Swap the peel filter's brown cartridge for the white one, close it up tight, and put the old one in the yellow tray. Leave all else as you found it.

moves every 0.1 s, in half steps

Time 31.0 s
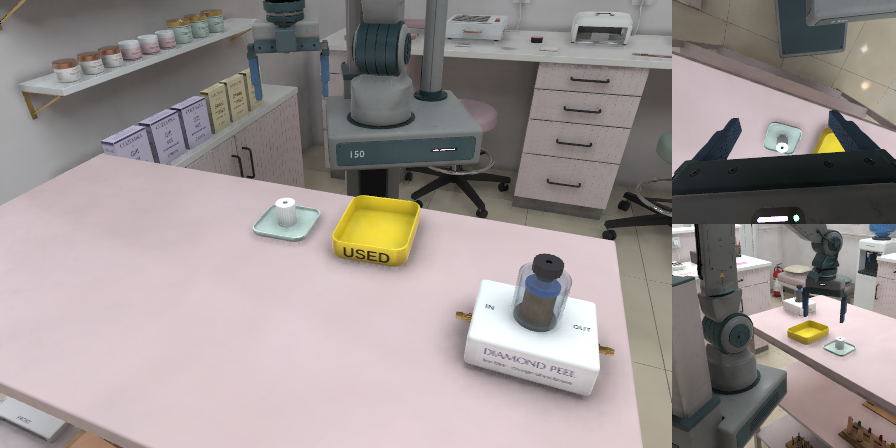C533 R477567462501600500600499505110e520465525

hold
B501500496
B504500484
B509500467
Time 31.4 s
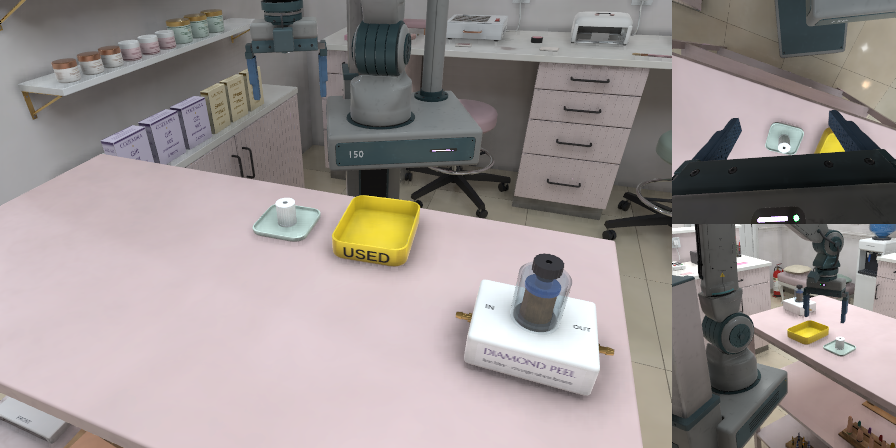C533 R476567462501600500600499503110e519465524

R499500499 B513499450
B516499438
R499500501 B519499430
R499500501 B520499426
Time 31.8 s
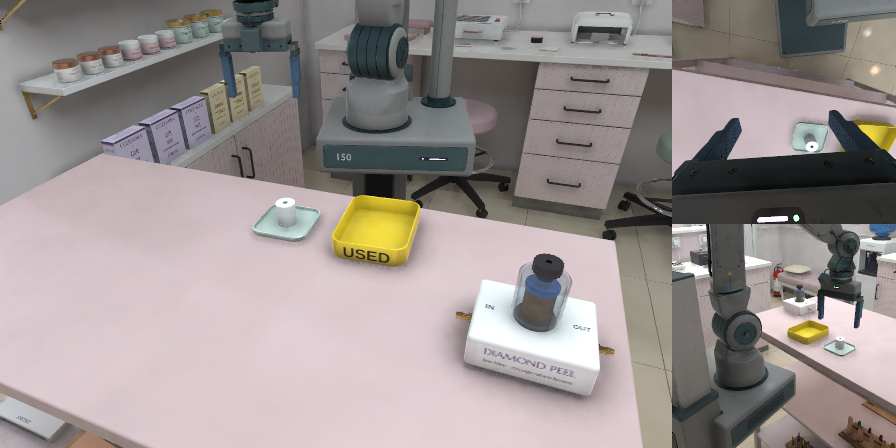C533 R463567465501600500599499485110e517465519

B520499425
B519499428
B517499436
B514499447
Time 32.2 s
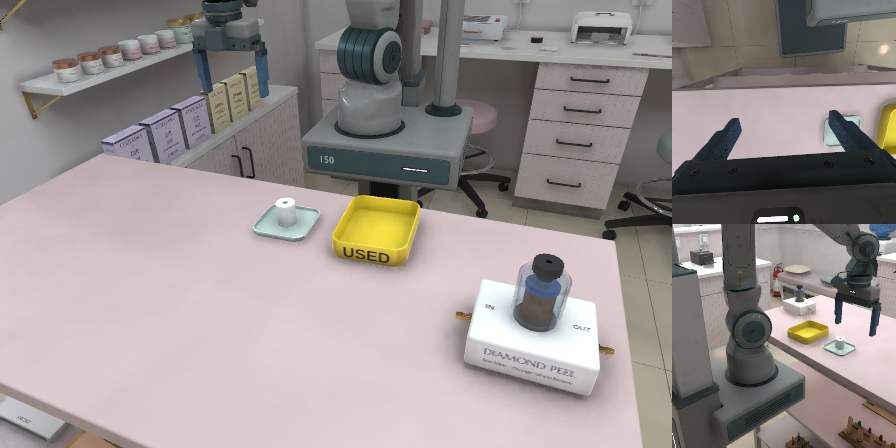C533 R449567470501600500594499466110e512465512

B510499461
B506500478
hold
R501500499
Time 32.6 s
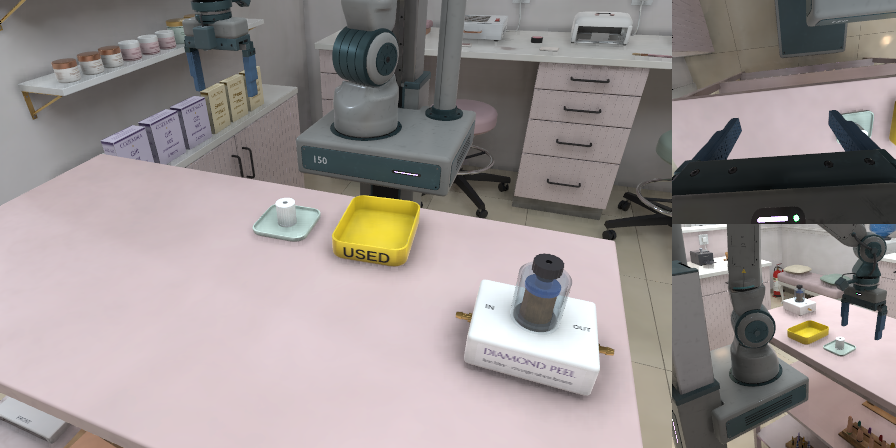C533 R445567472501600499592499460110e510465510

hold
hold
hold
hold
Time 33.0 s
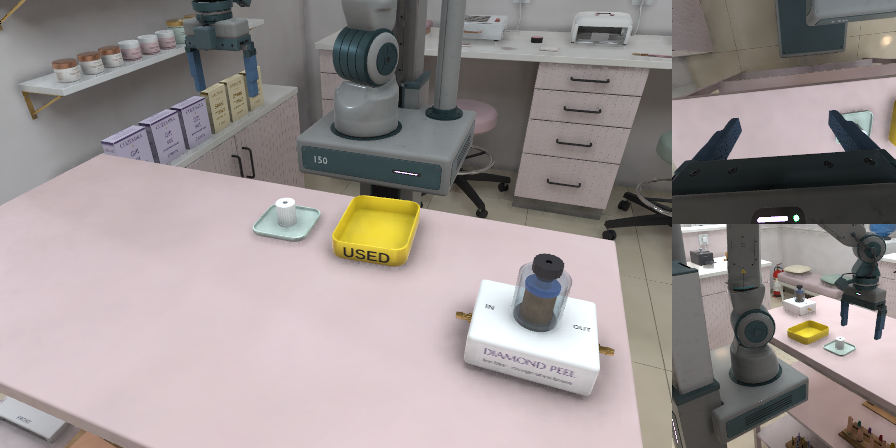C533 R445567472500600499592499461110e510465510

R518500478500496500493
R539500454501490501486
R560500430501488501500
R570502419500488500493
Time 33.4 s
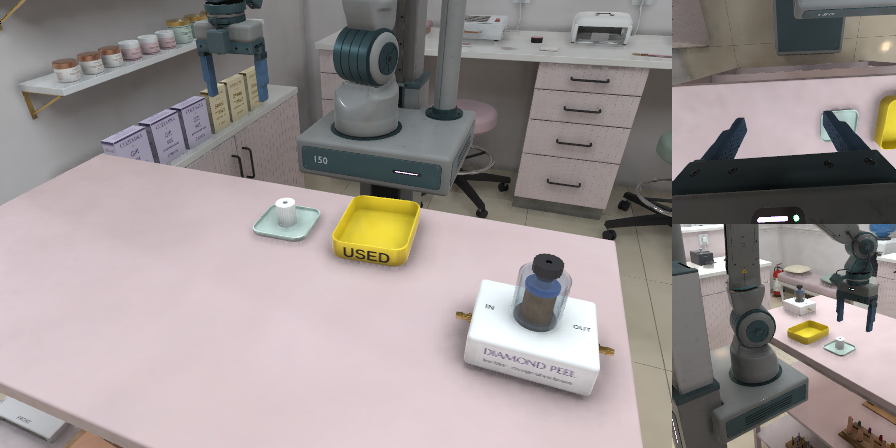C533 R454567462500600500594500466089e512465510

R574502415499488499500
R575502413499486499492
R575500413500486500500
R574502412500488500493
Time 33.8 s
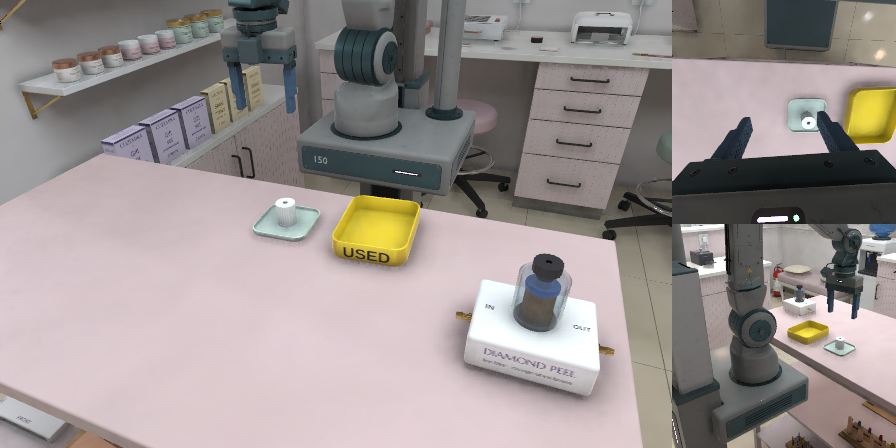C533 R469568445499600501597501475074e512465508

R574502412499488499500
R575502413499488499493
R575502413499488499500
R575502413499488499493
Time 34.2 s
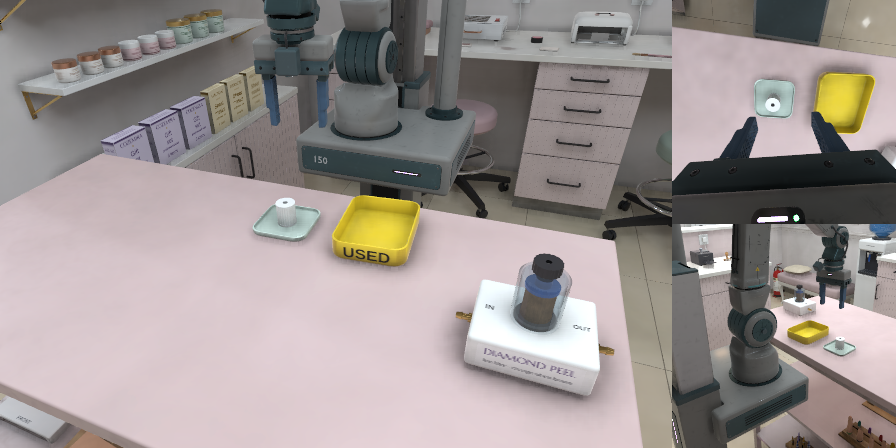C533 R485568427500600501599500484060e509466499

R573502413499488499500
R574502415499488499496
R574502415499488499500
R575502413499488499500
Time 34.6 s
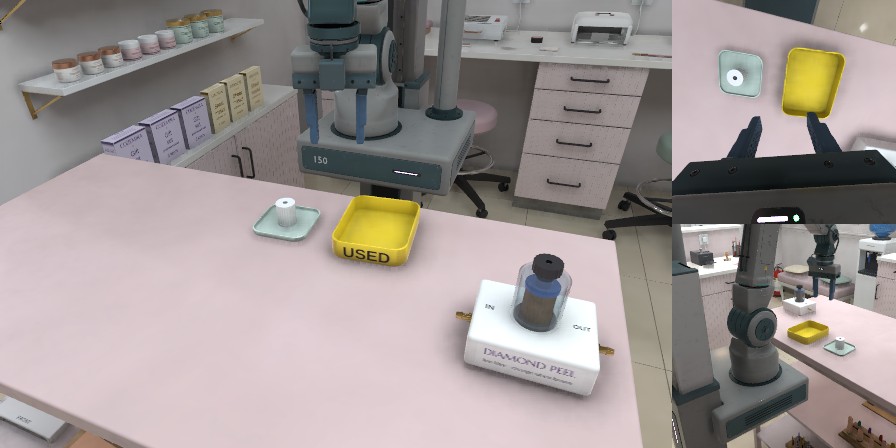C533 R500568410500600500600500492056e507468487

R574502415499488499500
R574504415500488500500
R573504413499488501500
R574504415499488499500
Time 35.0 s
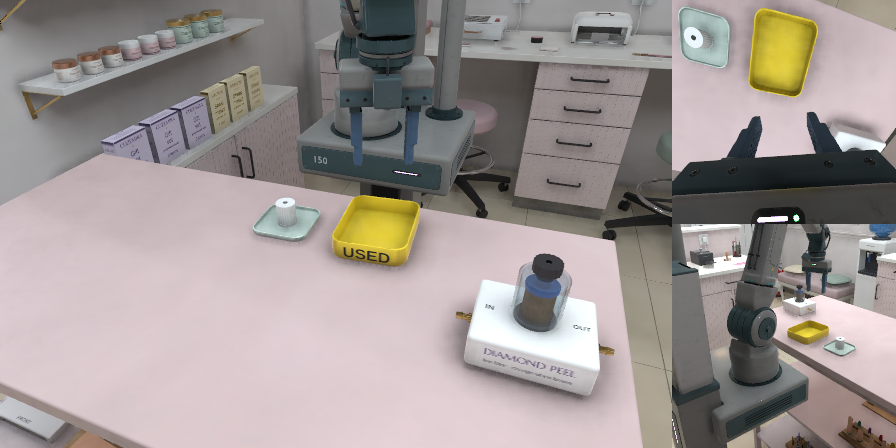C533 R515569392499600500600501501056e507472472

R574502415499488499500
R574502415499488499500
R574504415499488501500
R574506415500488500500
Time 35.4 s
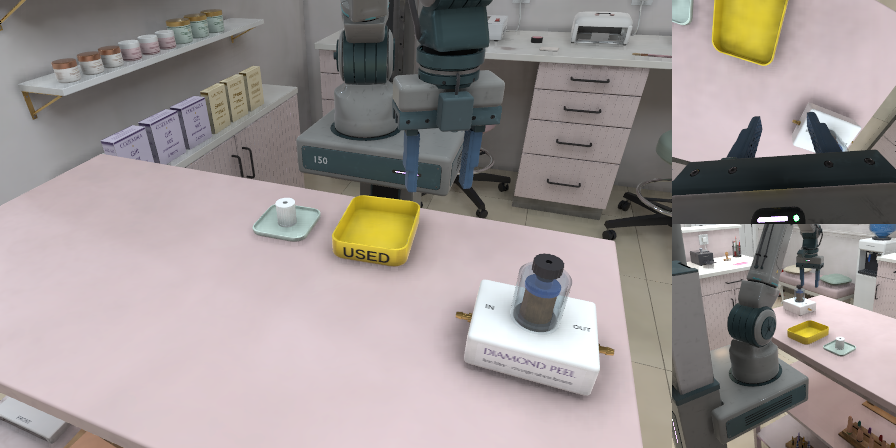C533 R530569375499600501600501509056e511480456

R571506415499488499500
R571506415499488499500
R573506416497488500500
R572508419499488501500
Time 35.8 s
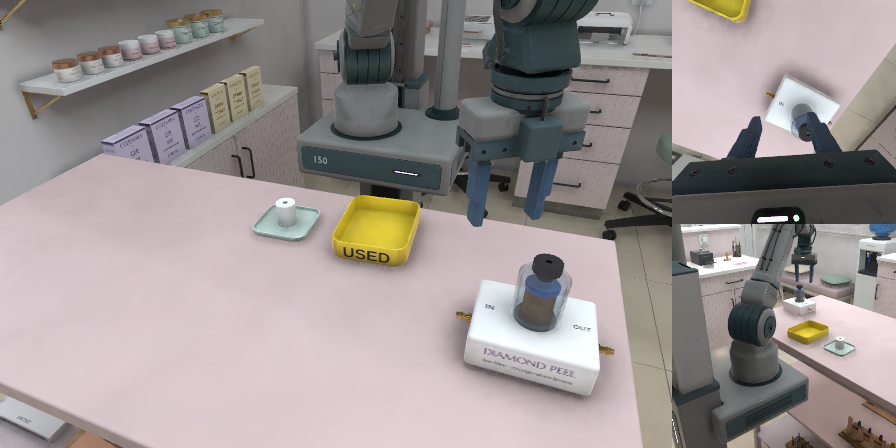C533 R546570357500600500598500518056e517494440

R559510434500488500500
R539508451499488499500
R520504474
hold
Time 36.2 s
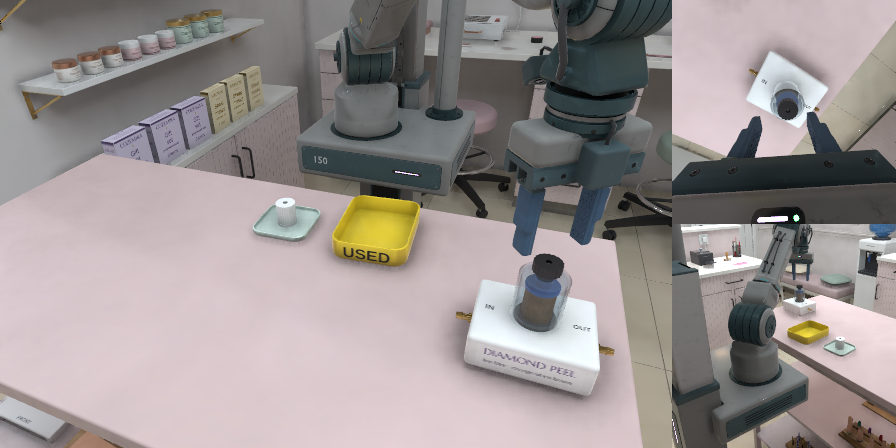C533 R553571349500600500597500525056e524506431

hold
hold
hold
R504510502500538500486
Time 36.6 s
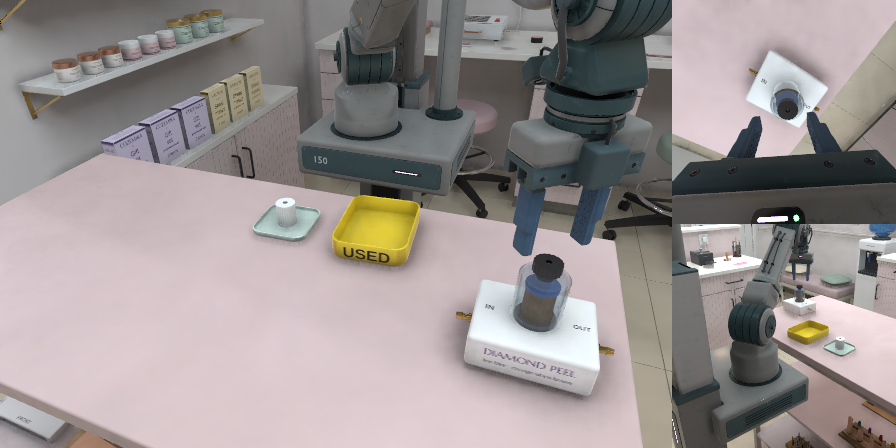C533 R553572349500600500597500523056e524506431

R507520505500576500500
R508526506500596500500
R504526507500590500500
R501530504500558500500
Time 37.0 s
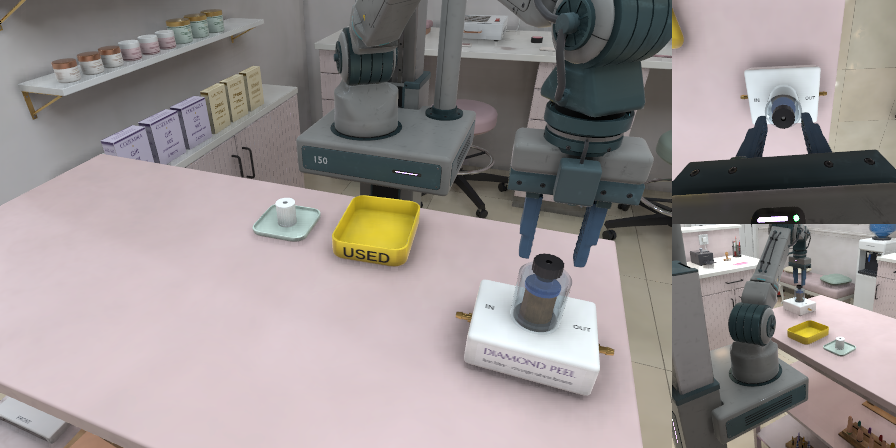C533 R554577350500600500592500461042e527505432

R500534503500524500500
R501524501
hold
R500500500
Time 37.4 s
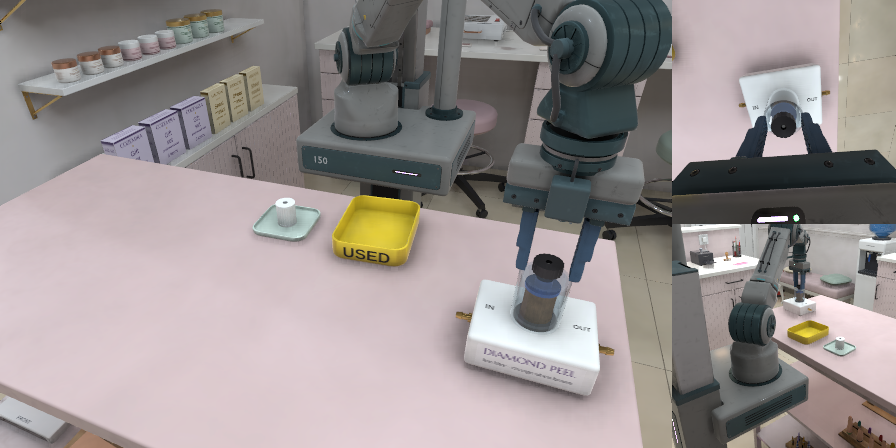C533 R555581350500600500590500457042e528506432

hold
R499500499500500500460
R500498500500500500460
R500500500500500500470
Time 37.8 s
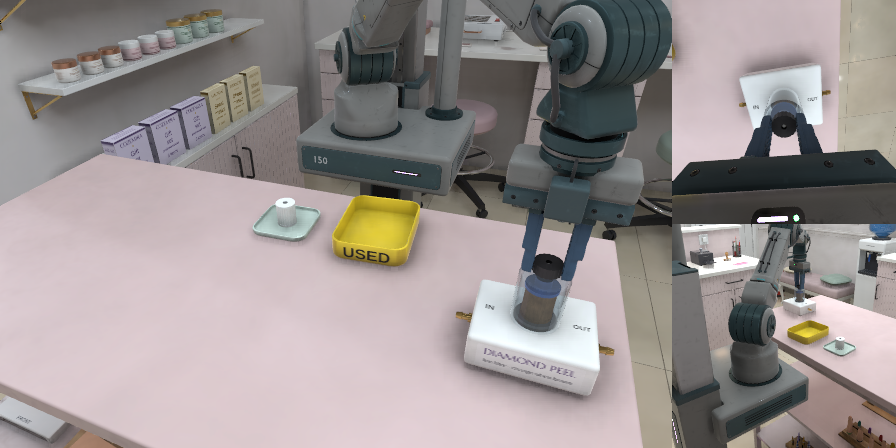C533 R554581350500600500590500457029e528506431

hold
R500498500500492500500
R500498500500454500500
R499498501500412500500
R499498501500390500500
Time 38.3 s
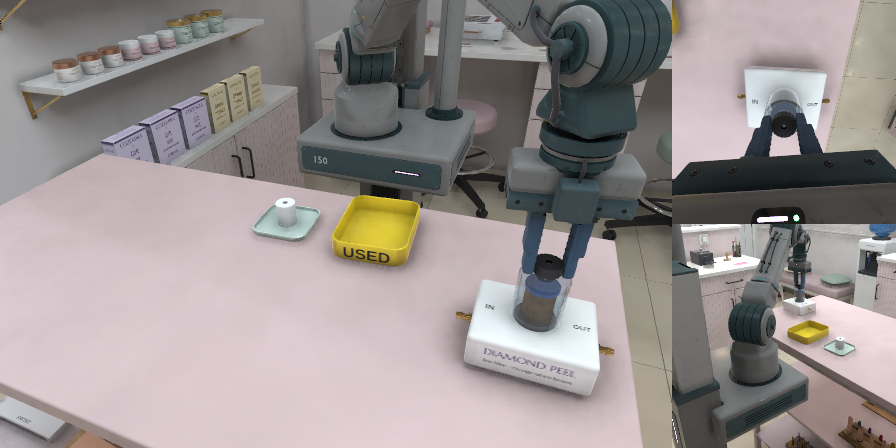C533 R554581350500600500599500486029e526506431

R499498501500384500500
R499498501500384500500
R499498501500384500500e471508491
R499498501500384500500
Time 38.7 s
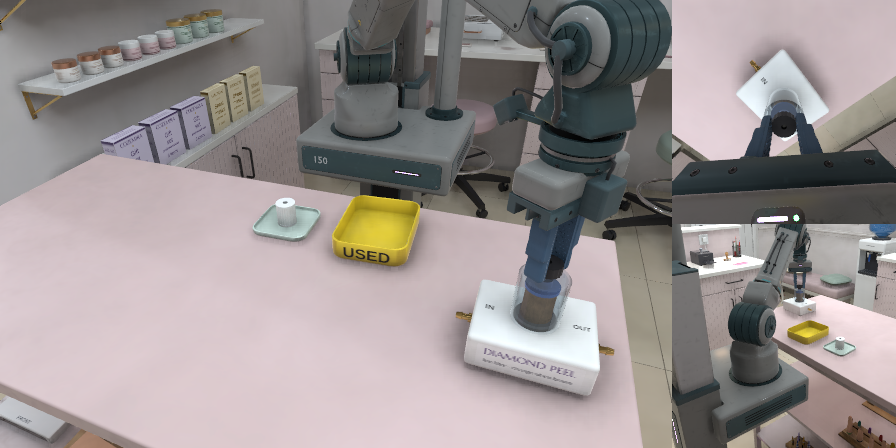C533 R554581350500600500578500563029e521507429

R497498500500384500500
R497498500500384500500
R499498499500386500500
R499498499499386499500
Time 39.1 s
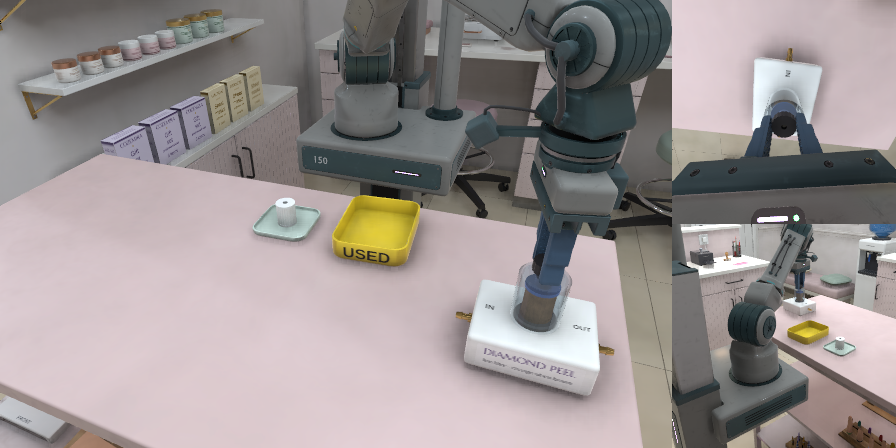C533 R554581350500600500507500600029e517509428

R499500499499384499500
R499500499499384499500
R499500499499384499500
R501500499499384499500
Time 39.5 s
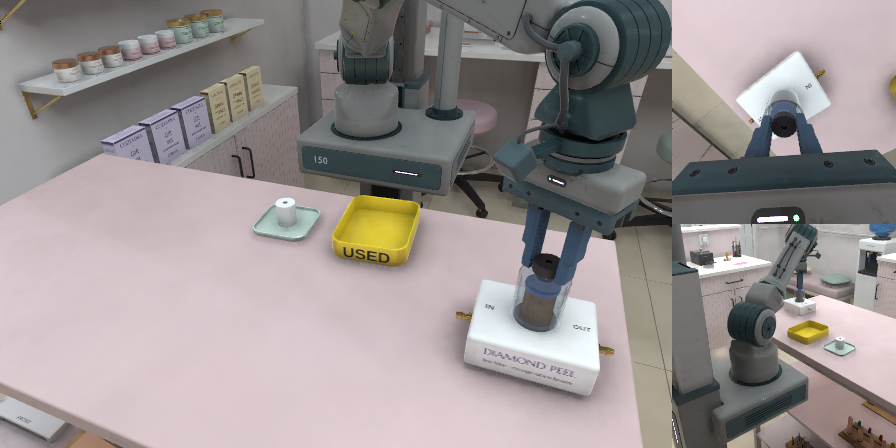C533 R554581350500600500431500573029e513512426

R501500499499384499500
R501500499499384499500
R501500499499392499500
R500500500499430499500
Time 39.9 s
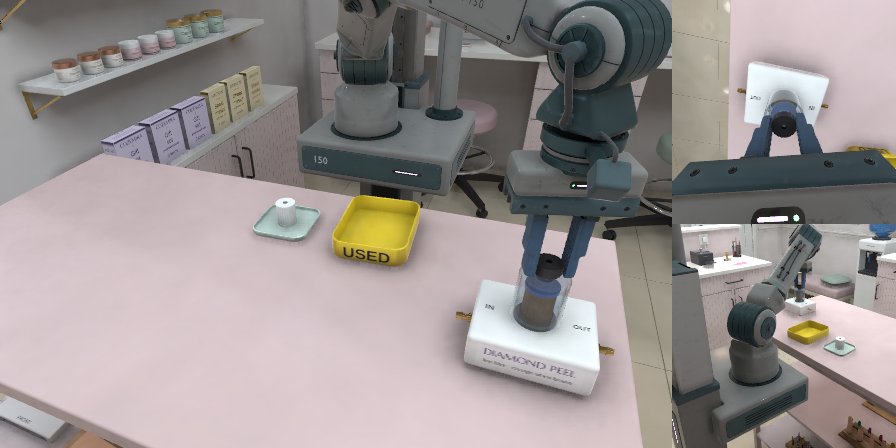C533 R554581350499600500400499501029e510514425

R500500500499472499500
hold
hold
R499500499499500499514
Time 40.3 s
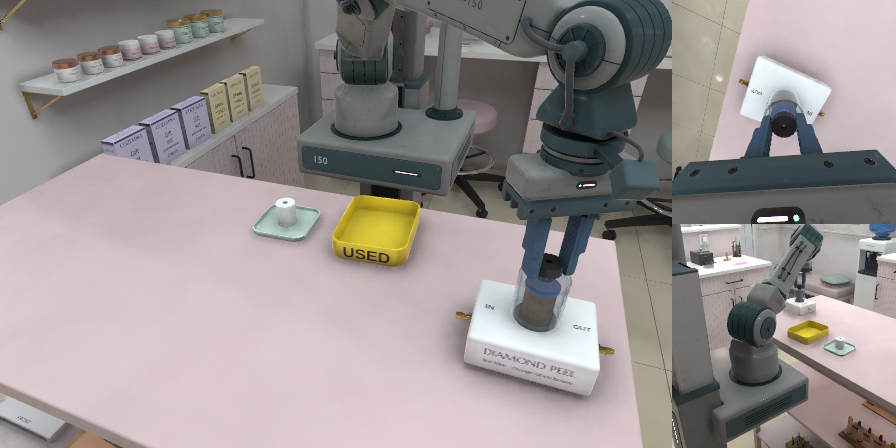C533 R554581350499600500401499488029e510514425

R499500499499500499510
hold
hold
R501498501501508499500
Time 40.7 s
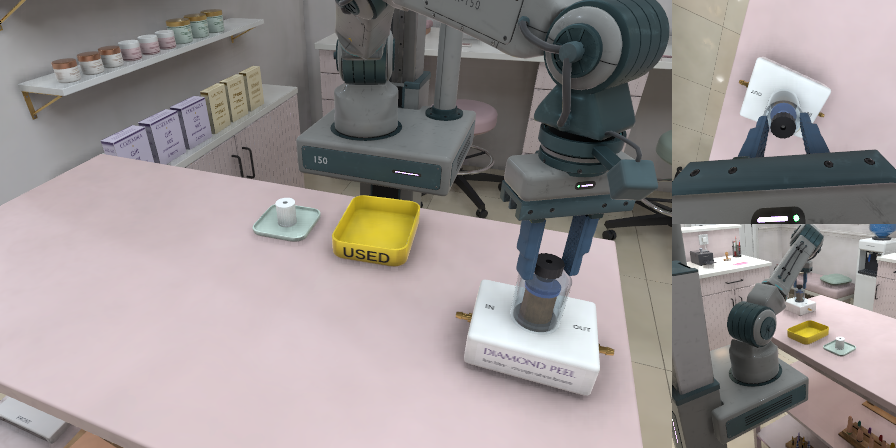C533 R554581349500600500401500489039e509514425

R501500501501546499500
R501500501501588501500e508496503
R500500503501610501500
R499500501500616500500
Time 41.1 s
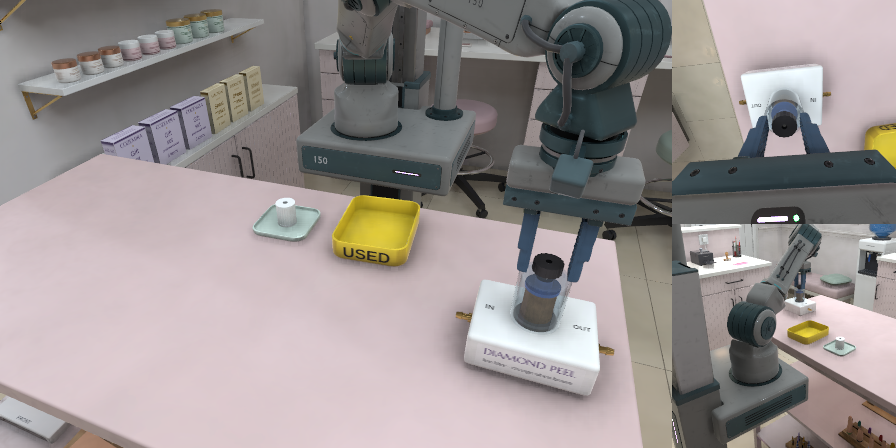C533 R554581350500600500412500548039e511513425

R499500501500616500500
R501498501500616500500
R501498501500616500500
R500498500500616500500
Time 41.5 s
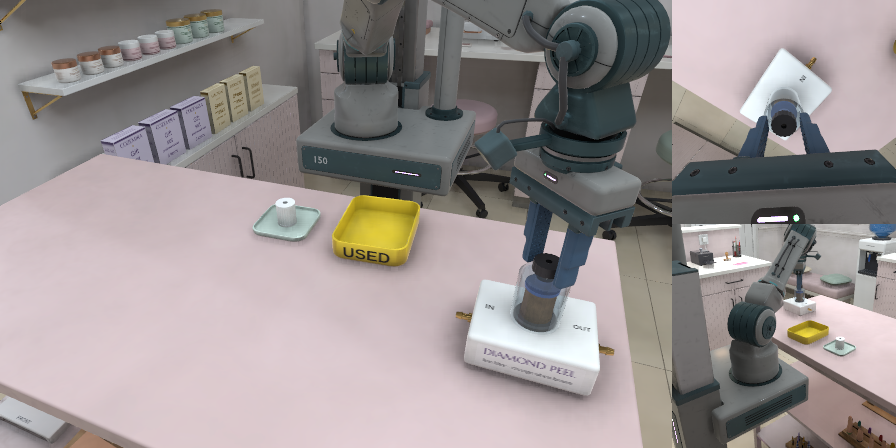C533 R554581350500600500476500597039e514510427

R500500500501616501500
R500500500503616500500
R500500500500616500500
R499498501500616500500
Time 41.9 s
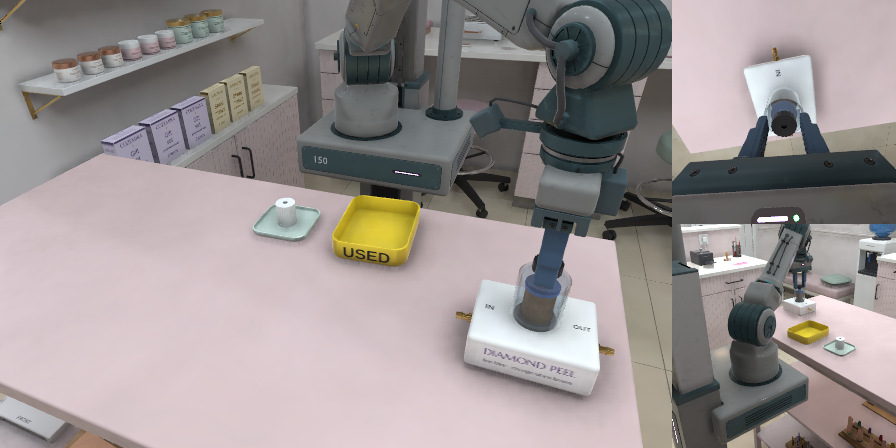C533 R554581350500600500555500584039e519508429

R500500500500616500500
R500500500500616500500
R500500500500616500500
R499498501500616500500
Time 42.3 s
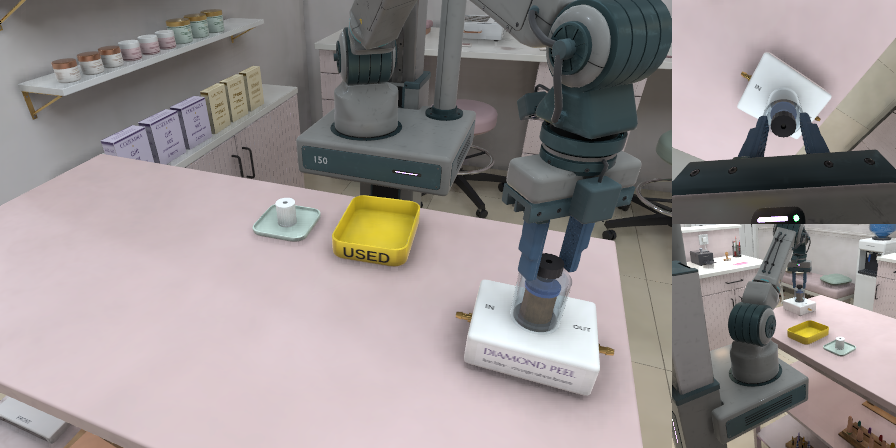C533 R554581350500600500599500516039e524506430

R500500500500616500500
R500500500500616500500
R500500500500616500500
R500500500500616500500
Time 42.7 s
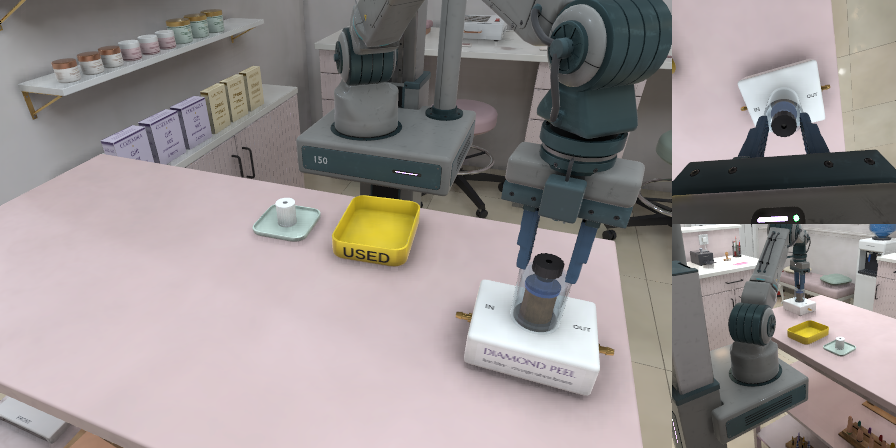C533 R554581350500600500579500439039e528506432

R501500501500616500500
R500500500500616500500
R500500500500616500500
R500500500500616500500
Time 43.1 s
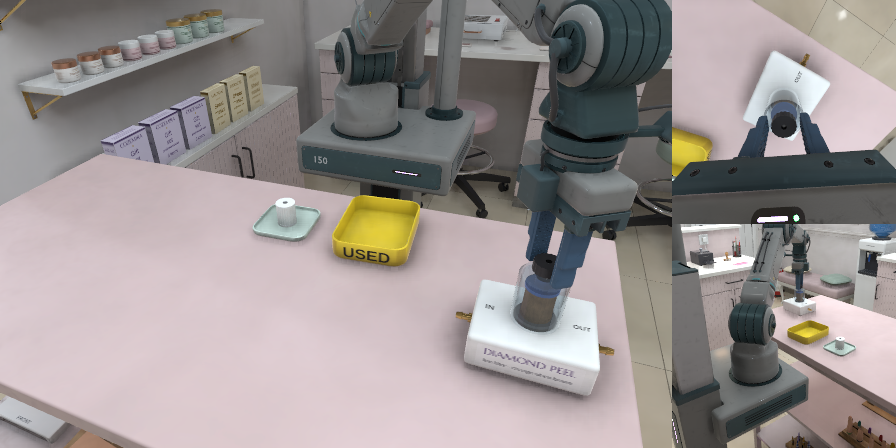C533 R554581350500600500508500400039e533506433

R499500501500616500500e515500505
R499500501500616500500
R500500500500616500500
R501500501499608501500
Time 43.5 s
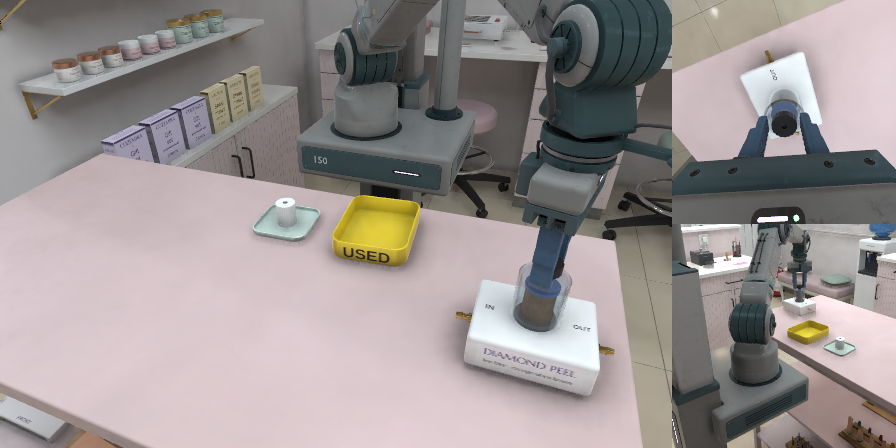C533 R554581350500600500433500426039e537506434

R501500501499570501500
R499498501500528500500
hold
R499500499
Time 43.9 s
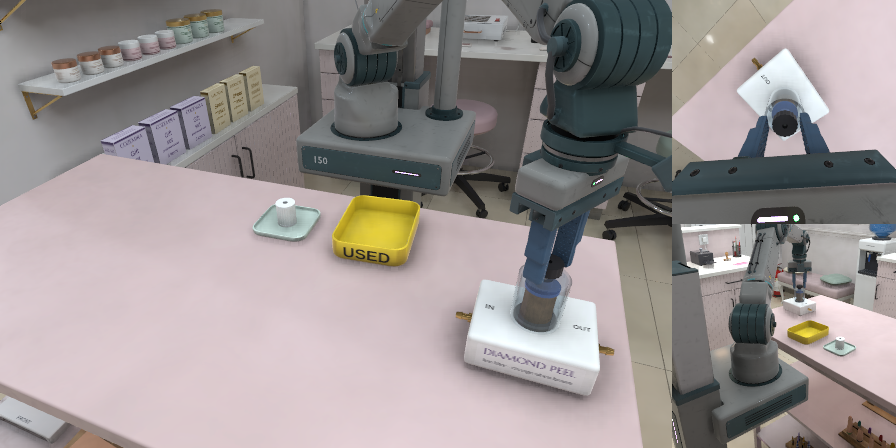C533 R554581350500600500418500442039e539506434

hold
R500500500500500500461
hold
hold
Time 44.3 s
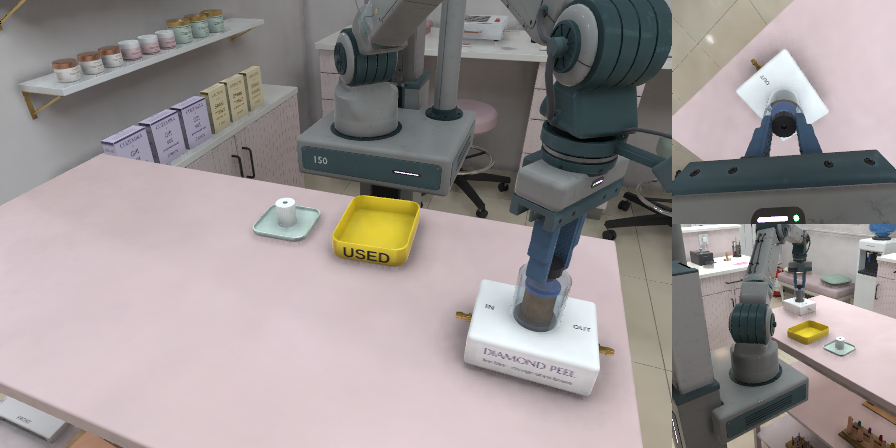C533 R554581350500600500418500442028e539507434

hold
R501500501500492500500
R500500503500454500500
R500500503500412500500
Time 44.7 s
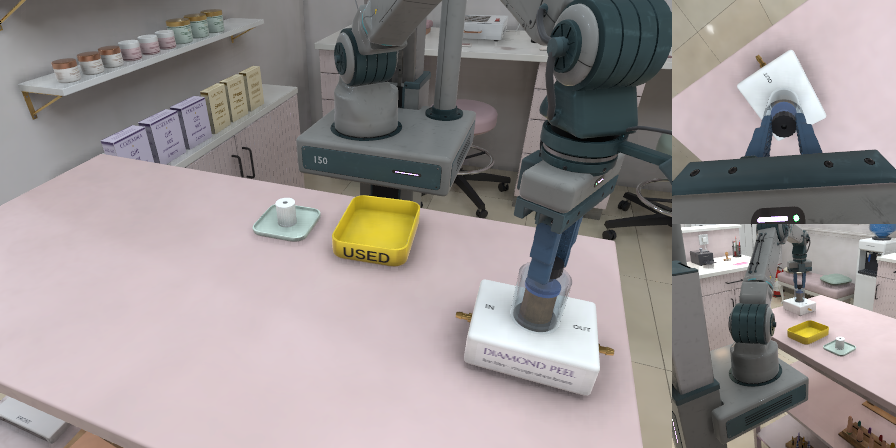C533 R554581350500600500432500427028e538506434

R499500501500388500500
R499500501500382500500
R499500501500382500500
R499500501500384500500
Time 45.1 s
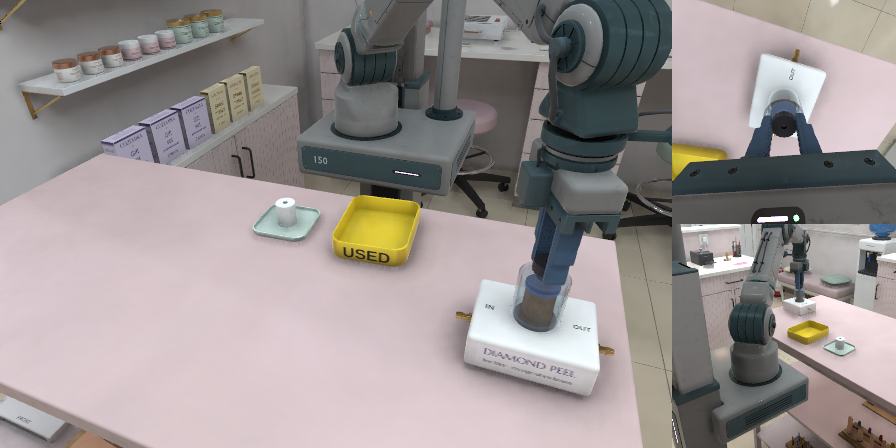C533 R554581350500600500508500400028e534506433

R500500500500384500500
R500500500500384500500
R500500500501384499500
R500500500501384499500
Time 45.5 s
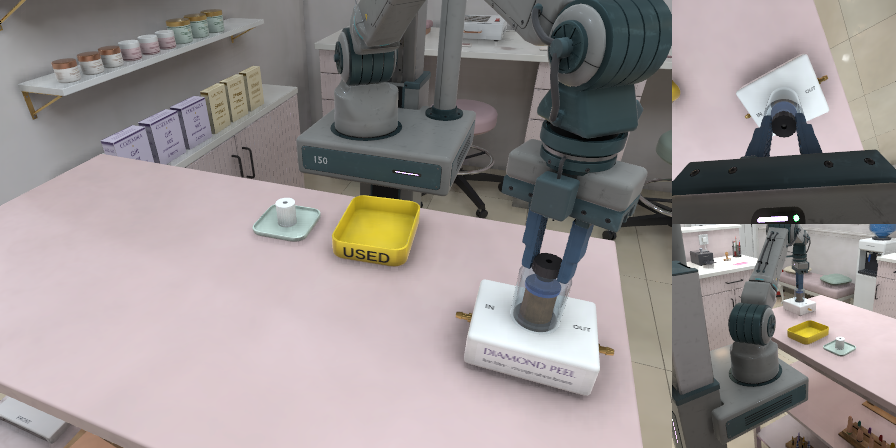C533 R554581350500600500578500438028e529506432

R500498500500384500500
R500498500500384500500
R500498500500384500500
R500498500500384500500
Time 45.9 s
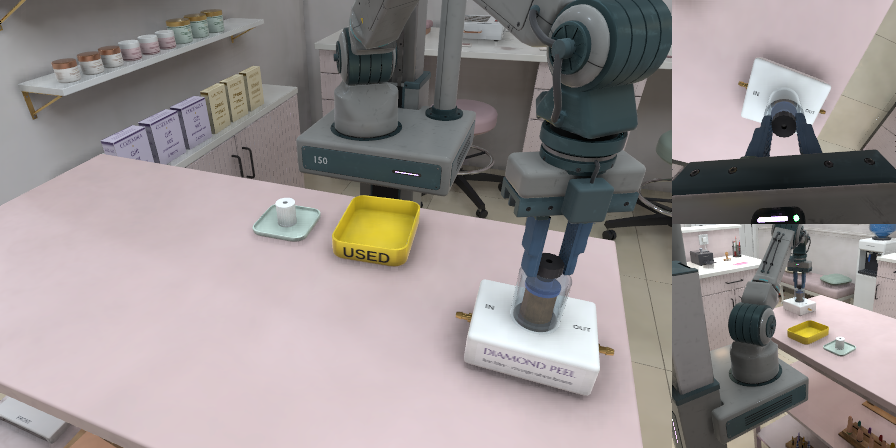C533 R554581350500600500599500515028e525506431

R500498500500384500500
R500498500500384500500
R501498499499384499500
R501498499499384499500e472510490
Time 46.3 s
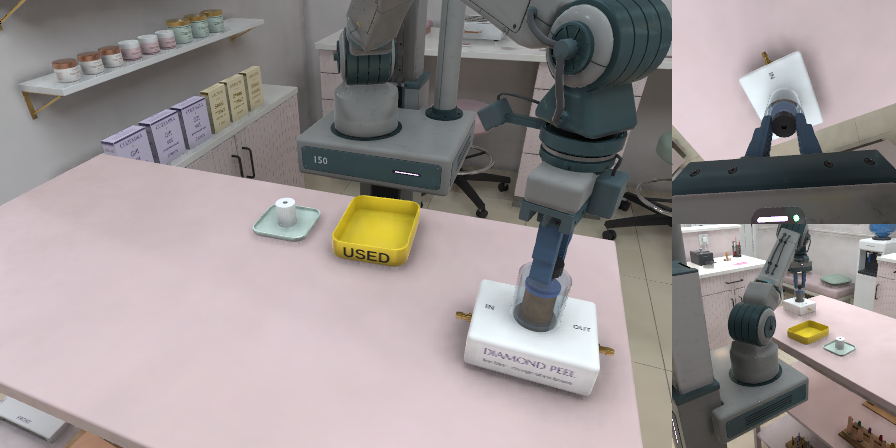C533 R554581350500600500556500583028e521507429

R501498499500384500500
R501498499500384500500
R501498501499384499500
R501498501499384499500
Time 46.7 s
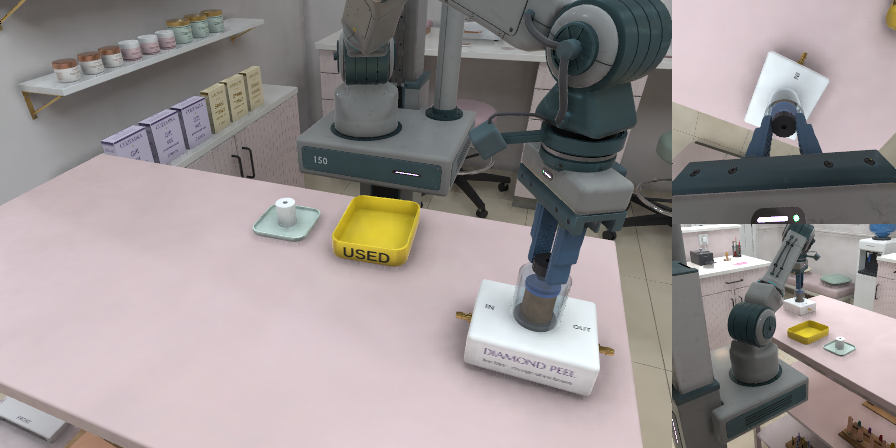C533 R554581350500600500477500597028e516510428

R501498501500384500500
R501498501500384500500
R501498501499384499500
R501498501500382497500
